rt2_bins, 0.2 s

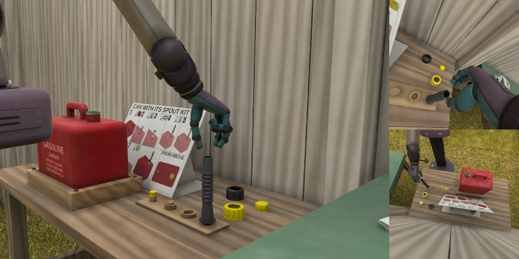R 551 -102 219, 0 0 -100, 91 -42 0, 37, tips 15 21 124, 23 72 126, 6 73 125, -10 41 66, -21 39 60. Base. Camera -177 -590 390, 80 58 -16, 59 -81 0

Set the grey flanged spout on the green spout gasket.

0 128 128 125 128 128 128 156 128 128 128 128 128 128 128 128 128 128 128 128 128 128 128 128 128 128
